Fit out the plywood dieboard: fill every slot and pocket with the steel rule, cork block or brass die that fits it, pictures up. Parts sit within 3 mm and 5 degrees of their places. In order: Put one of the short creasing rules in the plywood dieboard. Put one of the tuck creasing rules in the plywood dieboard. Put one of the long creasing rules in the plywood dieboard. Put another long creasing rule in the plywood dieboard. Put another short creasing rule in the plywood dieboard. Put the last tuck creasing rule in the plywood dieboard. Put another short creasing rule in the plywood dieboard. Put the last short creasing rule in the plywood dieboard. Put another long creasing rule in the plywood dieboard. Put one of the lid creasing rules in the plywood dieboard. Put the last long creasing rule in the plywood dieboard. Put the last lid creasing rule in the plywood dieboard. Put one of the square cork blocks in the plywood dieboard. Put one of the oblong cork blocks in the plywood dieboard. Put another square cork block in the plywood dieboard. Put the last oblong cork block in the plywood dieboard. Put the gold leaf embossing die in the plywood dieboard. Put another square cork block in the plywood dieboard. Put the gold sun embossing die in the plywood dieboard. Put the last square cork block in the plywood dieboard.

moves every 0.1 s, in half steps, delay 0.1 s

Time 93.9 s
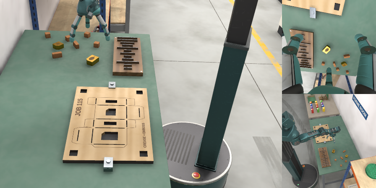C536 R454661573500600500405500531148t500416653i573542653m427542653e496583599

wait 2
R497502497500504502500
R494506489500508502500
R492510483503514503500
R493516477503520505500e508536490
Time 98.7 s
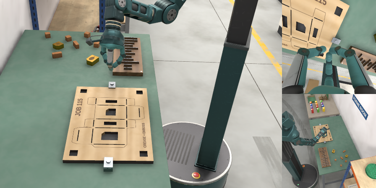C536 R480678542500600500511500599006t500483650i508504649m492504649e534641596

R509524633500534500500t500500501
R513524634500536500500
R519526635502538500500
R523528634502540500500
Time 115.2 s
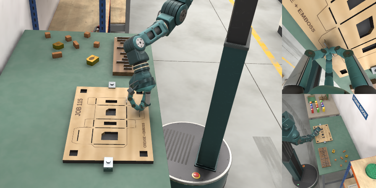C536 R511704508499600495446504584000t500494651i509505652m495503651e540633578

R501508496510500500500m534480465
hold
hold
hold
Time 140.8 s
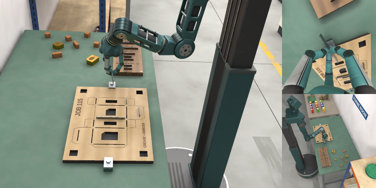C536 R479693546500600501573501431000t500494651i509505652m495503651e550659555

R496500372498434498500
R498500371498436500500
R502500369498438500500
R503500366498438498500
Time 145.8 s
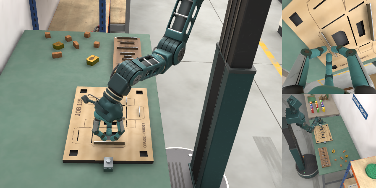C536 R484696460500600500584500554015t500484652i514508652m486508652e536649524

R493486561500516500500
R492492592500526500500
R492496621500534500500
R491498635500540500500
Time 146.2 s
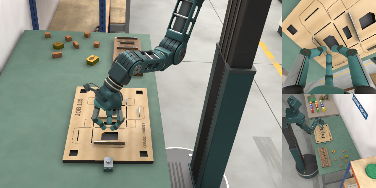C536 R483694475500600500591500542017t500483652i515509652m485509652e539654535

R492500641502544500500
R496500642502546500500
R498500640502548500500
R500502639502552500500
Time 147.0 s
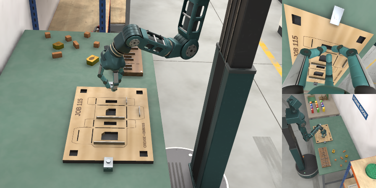C536 R482693531500600499597500476017t500483652i515509652m485509652e554659556

R514502636502564500500
R513500634502564500500
R515500634504566499500
R517502633504566499500
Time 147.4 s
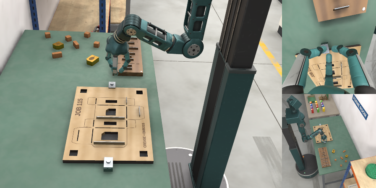C536 R485693563500600499572499431017t500483652i515509652m485509652e559659558

R519504633502566500500
R521504633502564500500
R522506628502560500500
R521506612504552499500
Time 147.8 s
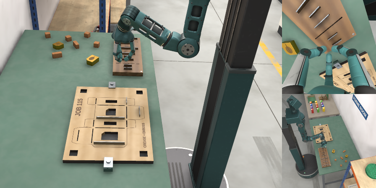C536 R490694591500600499533499406017t500483652i515509652m485509652e555659559

R518508590504542499500
R511508561502528500500
R506506536502516500500
R501502514
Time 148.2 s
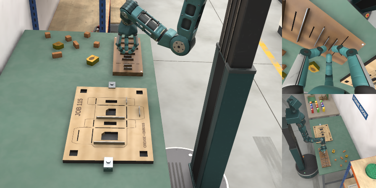C536 R493695606500600499508499400017t500483653i515509652m485509652e551659562

R499500504
hold
hold
R500512502
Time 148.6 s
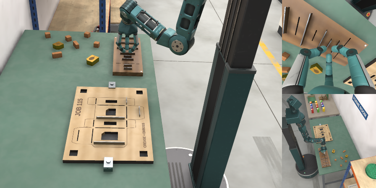C536 R493696608500600500505500400017t500483652i515509652m485509652e550659562

R500524502
R502532502
R502530500t500503500i498499500m502499500
R500524500t500505500i496498500m504498500
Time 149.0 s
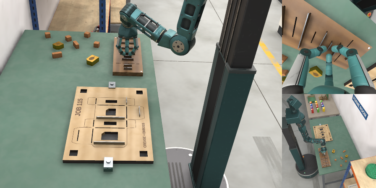C536 R493702609500600500505500400016t500484653i515508652m485508652e552659562

R500516500t500505500
R500510500t500505500i496498500m504498500
Rt500505500i496498500m504498500
Rt500501500i496498500m504498500
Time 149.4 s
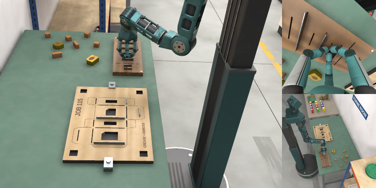C536 R493704609500600500505500400008t500489653i511506653m489506653e552659562

Ri500500499m505497500
Rt500499499i501500499m506497499
Rt500502499i499499499m502499499
Rt500515492i483490490m515491489
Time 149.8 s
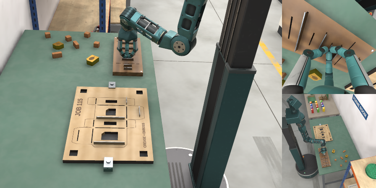C536 R493704609500600500505500400005t500488653i510506652m492505653e552659562

Rt500527483i470483477m528484475
R500498500t500534475i465479466m536479463
R500490500t500533476i467481468m534480466
R500478500i467481467m534480465
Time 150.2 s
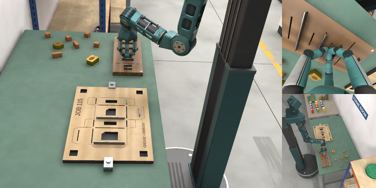C536 R493703609500600500505500400000t500490652i505503650m495503651e552659562

R500464500t500532477
R500456500
R499464494500498500500i467481467
R494478483500492498500
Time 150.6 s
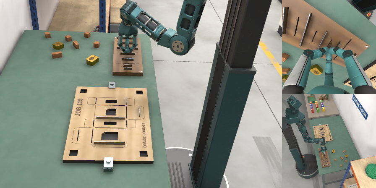C536 R493695608500600500506500400000t500490652i505503650m495503651e550659562

R486488454500476498500
R477492425500460500500
R471496398500446500500
R466498381498436500500
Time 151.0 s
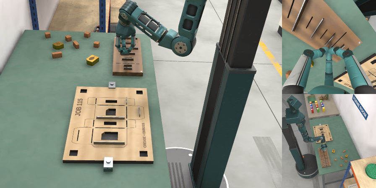C536 R489693594500600501532501405000t500490652i505503650m495503651e554659560

R461500371498430500500
R459500370498428500500
R459502368498428500500
R461502367498428500500
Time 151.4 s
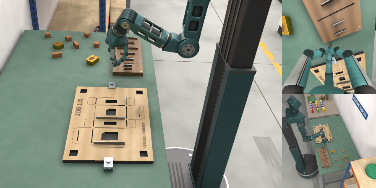C536 R482693570501600501570500429000t500490652i505503650m495503651e556659558

R460502365498430500500
R458504364498432500500
R459506368496436501500
R462508375496442501500
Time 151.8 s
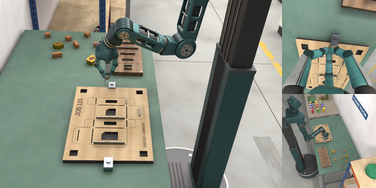C536 R473694538500600501597500477000t500490652i505503650m495503651e548658554

R467508395498454500500
R474508420498466500500
R483506452498480500500
R493504477498490500500
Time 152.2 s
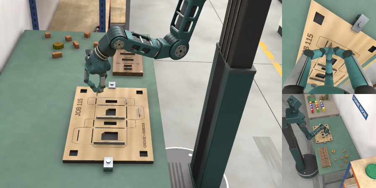C536 R468696521500600501600500503000t500490652i505503650m495503651e542657549

R498502492
hold
R500500500498500500500
hold
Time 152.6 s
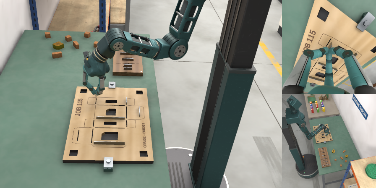C536 R467696520500600500600500505000t500490652i505503650m495503651e541657549

R498502502498500500500
R499512504492500500500
R497522505485502499500
R499526504
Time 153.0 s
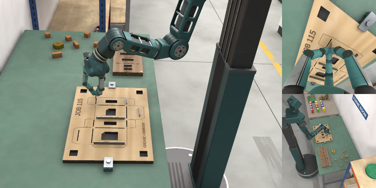C536 R467698520500600496600500505000t500490652i505503650m495503651e542657550

R498524502496500501500
R500520502
R501516504
R500516500508500500500
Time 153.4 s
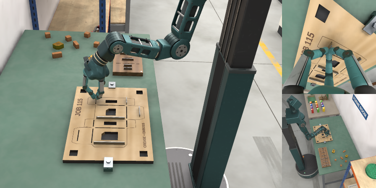C536 R467703520500600493600500505000t500490652i505503650m495503651e544658551

R501518494516500500500
R501512494515500501500
hold
hold
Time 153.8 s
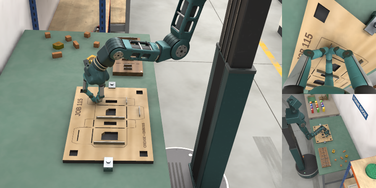C536 R467706520500600501600500505000t500490652i505503650m495503651e543657550

hold
Rt500517490i481489486m520489485
Rt500499500i499500500m501500500
Ri501500500m499500500
Rt500499500i501501500m499501500
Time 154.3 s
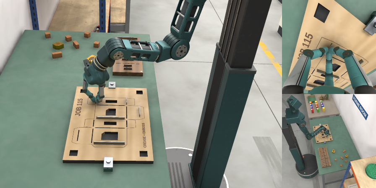C536 R467706520500600501600500505002t500488653i507504651m493504652e543657550

Rt500499499i501501499m499501499
Rt500498499i502501499m498501499
Rt500498499m498501499
Ri502501500
Rt500500501
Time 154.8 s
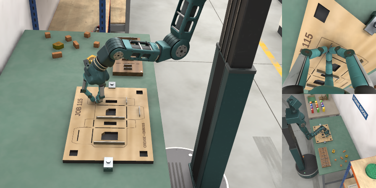C536 R467706520500600501600500505007t500485652i509505650m491505651e543657550

R500498500i502501501m498501501
R500492500i503501501m497502501
R500484500i503502502m497502502
R500472500t500499499
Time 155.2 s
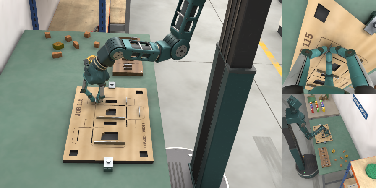C536 R467704520500600501600500505010t500485653i511506651m489506651e543657550

R498458500
R501456504498502498500t500498500i502501501m498501500
R505466511498504498500
R511480530500514500500i502501500
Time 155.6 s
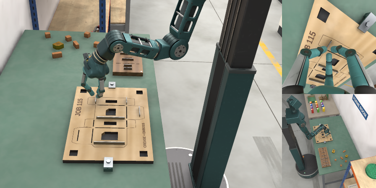C536 R467696520500600500600500504014t500484652i513508652m487508652e542657550

R519486557500526500500
R529490586500540500500
R537496611500552500500
R541500622502562498500
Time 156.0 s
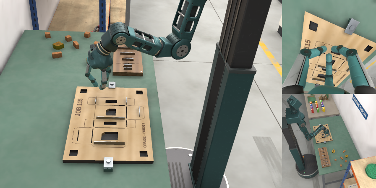C536 R472694534499600500598500481016t500484653i514508652m486508652e549658555

R542500626502566498500
R539500622502568500500
R539500622502570500500
R539500620502572500500
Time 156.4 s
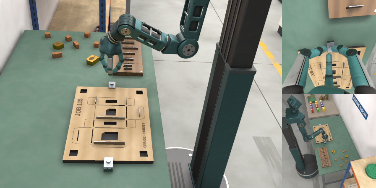C536 R480693561500600499578500438016t500484653i515508652m486508652e556659558

R541502620502572500500
R538504617502570500500
R537506613502568498500
R530508600502560498500
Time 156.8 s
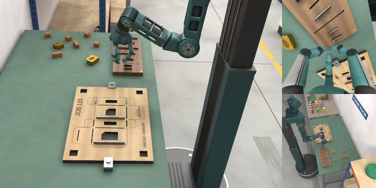C536 R488694583499600499543499410016t500484653i515508652m486508652e557659558

R523508579502546500500
R516506554504532499500
R509504531504518499500
R505504513502508500500
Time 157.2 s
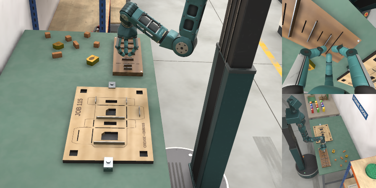C536 R493695601500600500507500400016t500484653i515508652m486508652e553659560

R501502504
hold
hold
hold
R500512500
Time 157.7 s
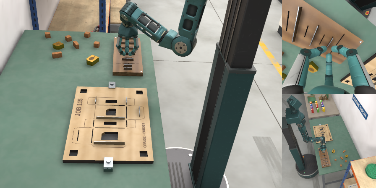C536 R493696602500600500505500400016t500484653i515508652m486508652e553659561

R502524502
R502532502
R500532500t500503500i498499500m502499500
R500524500t500505500i496498500m504498500
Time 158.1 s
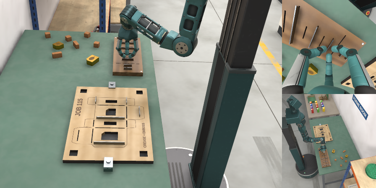C536 R494701602500600500505500400016t500484653i515508652m486508652e554659560

R500516500t500505500
R500508500t500505500i496498500m504498500
R500504500t500505500i496498500m504498500
Rt500501500i496498500m502499500
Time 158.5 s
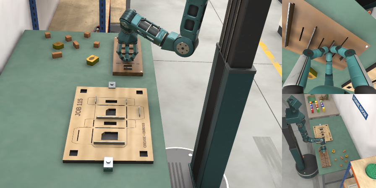C536 R494704602500600500505500400007t500489653i511506653m489506653e555659560

R500500500i495497500m500500499
Rt500500499i494497499
Rt500503499i498499499m502499499
Rt500516492i484491489m517490490
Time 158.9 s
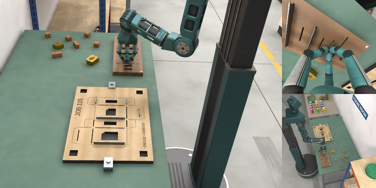C536 R494704602500600500505500400005t500488653i508505654m490506652e555659560

Rt500527483i471483475m530483477
R500498500t500534475i464479463m535480466
R500490500i465480465m533481468
R500478500i466480466m534481467
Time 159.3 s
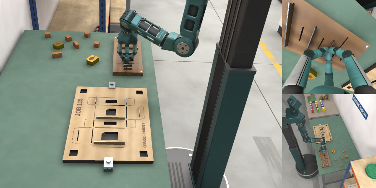C536 R494704602500600500505500400000t500490653i505503651m494503650e555659560

R500464500i467480466
R500456500i466480465
R496464493500496498500
R492478481500490498500
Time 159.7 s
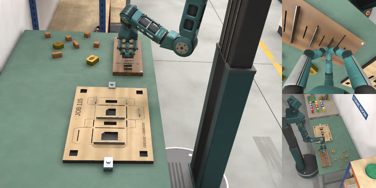C536 R494697602500600500505500400000t500490653i505503651m495503650e553659560

R482488457500480500500
R470494429500468500500
R459496398500454500500
R453498379498444500500
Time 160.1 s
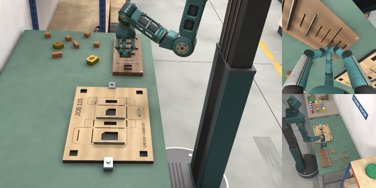C536 R489694590500600501523501403000t500490653i505503651m495503650e553659559

R451500370498440500500
R448500368498442500500
R450500366498444500500
R453500363498444500500
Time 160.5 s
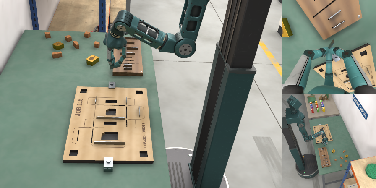C536 R480694566500600501557500418000t500490653i505503651m495503650e551659557

R455500360498446500500
R457500360498450500500
R459500360498452500500
R461500359498454500500
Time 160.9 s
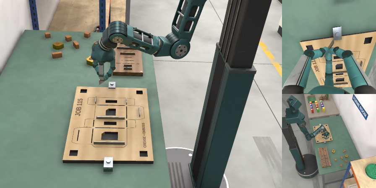C536 R471694537500600501584500446000t500490653i505503651m495503650e543657551

R463500359498458500500
R467500358498462500500
R471500359498464500500
R471502361498466500500
